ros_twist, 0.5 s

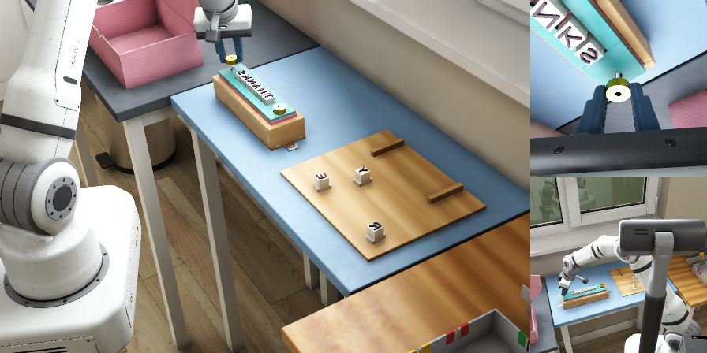R 361 548 98, 6 31 -95, -99 14 -1, 24. Camera 398 -949 877, 0 81 -59, 99 -7 -9

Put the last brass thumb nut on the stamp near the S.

twist: {linear: {x: 0.000, y: 0.001, z: -0.022}, angular: {x: 0.00, y: 0.00, z: 0.00}}
gripper: {position: 0.019}
